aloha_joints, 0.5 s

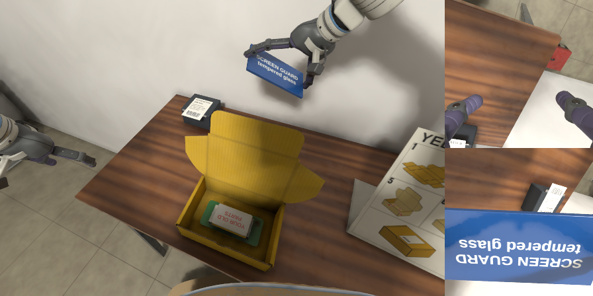R joints 112 45 -87 95 -73 3 73, 531 -242 1150, 50 30 -81, 20 87 44, 126, tips 0 -90 136, 0 91 136. L joints 121 47 -114 119 -68 2 57, 423 280 1039, 31 -9 -94, 24 97 -1, 80, tips 0 49 146, 0 -48 147. Torso joints 540. Base. Camera 95 -15 1405, 63 -12 -76, -19 -98 0
[2.119, 0.822, -1.984, 2.077, -1.190, 0.033, 1.001, 0.63, 0.000, 0.049, 0.146, 0.000, -0.048, 0.147, 1.952, 0.778, -1.520, 1.652, -1.269, 0.061, 1.270, 1.00, 0.000, -0.090, 0.136, 0.000, 0.091, 0.136, 0.540, 0.000, 0.000, 0.000]

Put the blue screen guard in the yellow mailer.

[2.121, 0.825, -1.983, 2.083, -1.191, 0.032, 1.004, 0.63, 0.000, 0.048, 0.146, 0.000, -0.048, 0.147, 1.954, 0.780, -1.518, 1.659, -1.271, 0.060, 1.274, 1.00, 0.000, -0.074, 0.145, 0.000, 0.062, 0.147, 0.540, -0.006, 0.008, -0.034]
